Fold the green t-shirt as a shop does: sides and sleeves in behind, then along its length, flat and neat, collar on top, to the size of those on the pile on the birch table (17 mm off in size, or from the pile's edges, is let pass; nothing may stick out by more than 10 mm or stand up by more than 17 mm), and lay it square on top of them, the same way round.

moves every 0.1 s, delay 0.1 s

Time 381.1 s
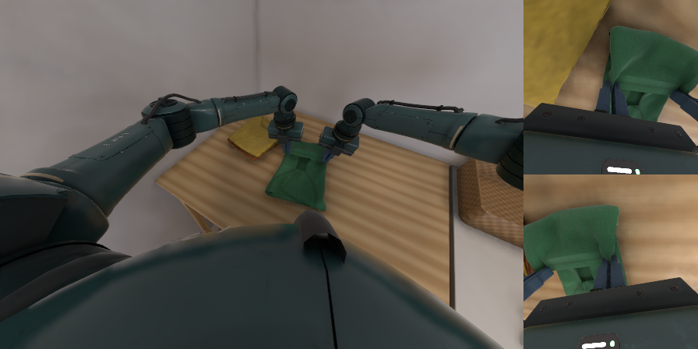C553 R557620359490599513595513471004e598542289 L524619369516599505594487468005e454556324 E514553

R498506493497500501500 L498506493497500501500
R498505494497500501500 L497505494497500501500
R498504496498500501500 L498504495498500501500
R499503497 L499503497
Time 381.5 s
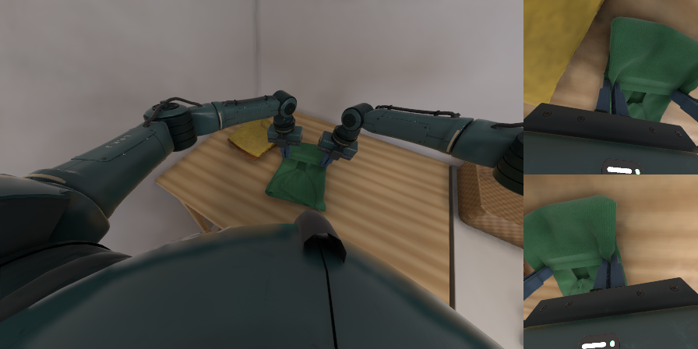C553 R556623355488599508594514470004e598543289 L523622366514599500594486468005e454557324 E514553

hold
L500500500
hold
hold
R501499500500500502512 L498499501499500498511
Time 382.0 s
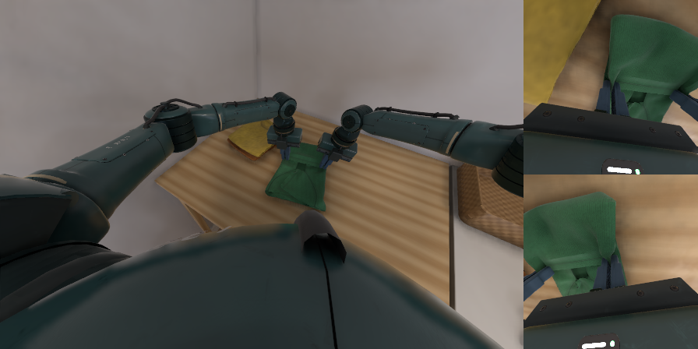C553 R556624355488599508594514470004e598544289 L523623365514599499594487468005e454558324 E514553

R502499499501500503524 L496499502498499496523
R504499498 L495500502
R504500498500500501500 L496500501
R503500500
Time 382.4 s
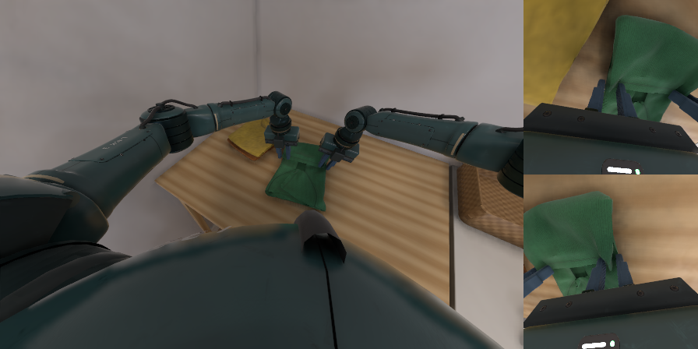C553 R557624354485599508594517470024e600544288 L521623366517598498594483469026e451558324 E514553

hold
hold
hold
R502495499e502492499 L497496501
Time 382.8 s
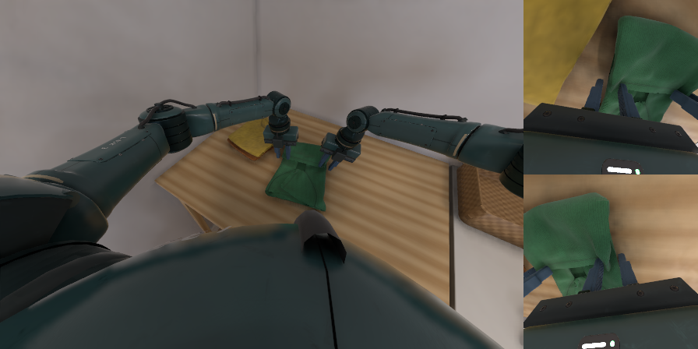C553 R557624354485598508594517470028e601544288 L521622366518598498594483469028e451558324 E514553

R505490497500500500504e505489498 L494491502500500500504
R506488497e507492496 L493488502
R506488495500500500504 L493488500500501500505
R505488494500500499500 L494488496500501501500
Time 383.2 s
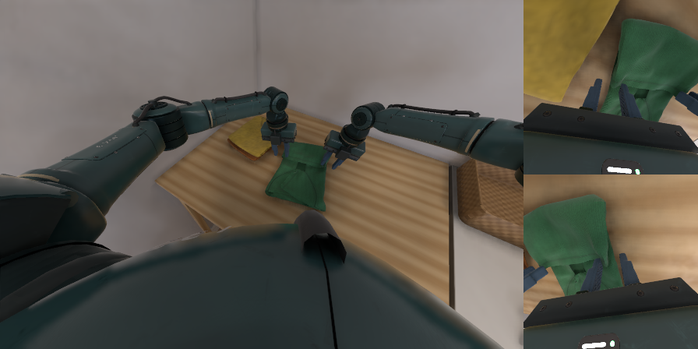C553 R559620353485598508594517470033e603541287 L518619366518598498594483469033e448557324 E514553

R503489491499499498503 L494490491500500502500
R498490484497500498500 L492491484500500503500
R493492478497500498500 L490492479499500504505
R491493475497500497500 L489494476499500504500e485494501
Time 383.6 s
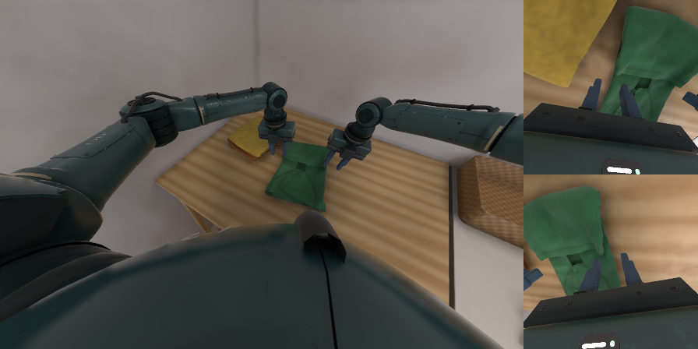C553 R559615347487599506594514470036e606538284 L515615361514599498594486469037e443555324 E514553

R490496473497500497500 L490496475499500503500e484494500
R490499473 L490499474
R491501474499500500503 L490501474
R490503474e507496494 L491504474e490502499
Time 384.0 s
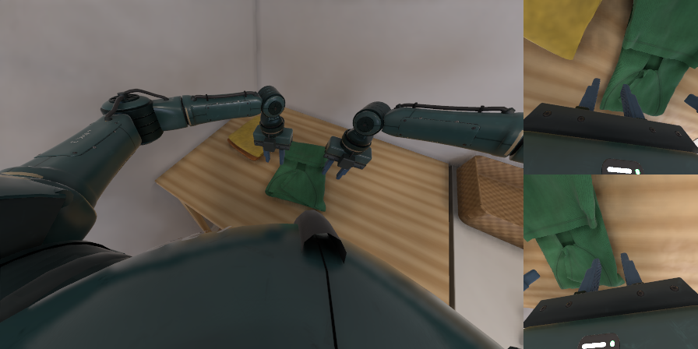C553 R556614337490599504595510470036e609535282 L511613352511599497594489469038e436553324 E514553

R490504475 L491504475e486502497
R491505477 L492504477
R492506479 L493505479
R493507482 L494507481
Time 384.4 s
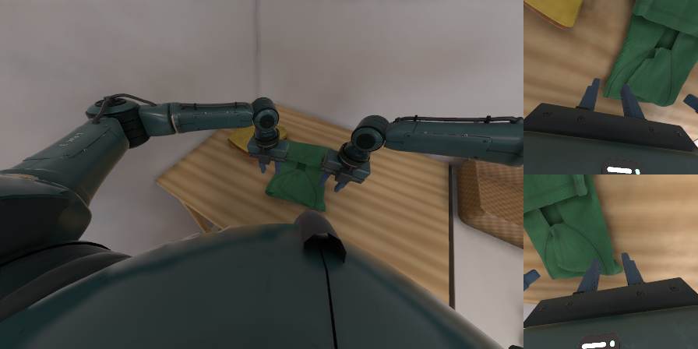C553 R552616325490599503595510469039e612534279 L507615340511599497594489469038e429554323 E514553

R494507484 L494508484
R495509487 L496509488
R496512490 L497511490
R497512493 L497512492
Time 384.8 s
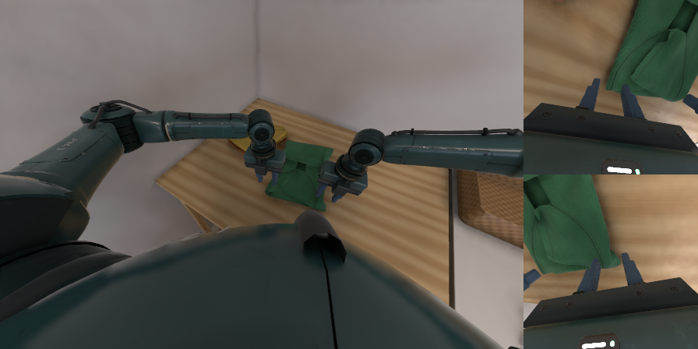C553 R549619319490599503595511469039e613535278 L505619333511599497594489469038e426557321 E514553

R498510494 L498510494
R499505497 L499506497
hold
R500500500
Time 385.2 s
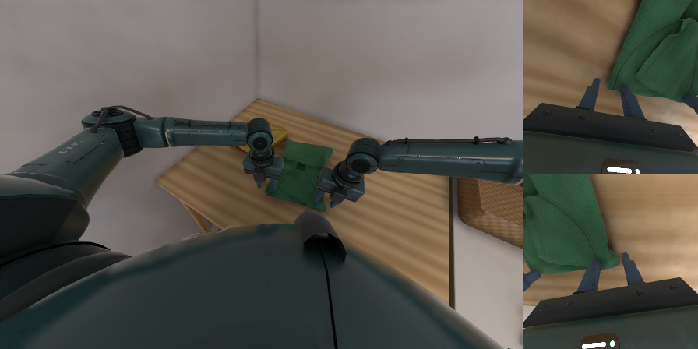C553 R549623317490599503595511469039e613537278 L504622331510599497594489469038e425559320 E514553

hold
R500501500 L500500500
R499504500 L501503500
R498508500 L501506500
R498510500 L501508500500500501500
R499509500 L501507500
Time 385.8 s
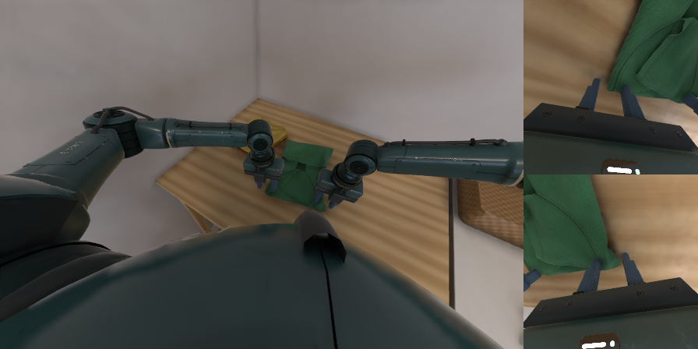C553 R548625317490599503595511470039e612538279 L505624331510599497594489469038e425559320 E514553

R500505500 L501504500
R500502500
L500501500
hold
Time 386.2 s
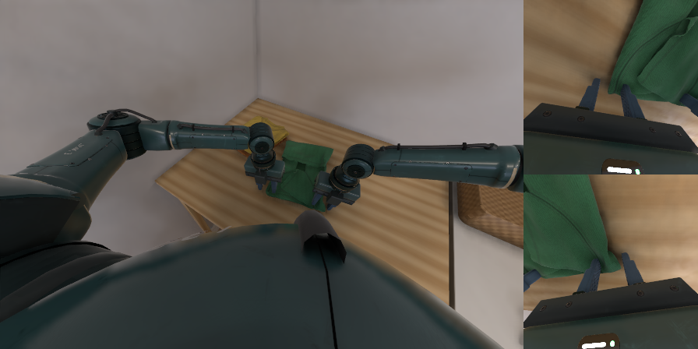C553 R548627317490599503595511470039e612540279 L505626331510599497595490469038e426560320 E514553

hold
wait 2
R500502500 L500501500
R500503500 L500503500
R500503500500500499500 L500503500
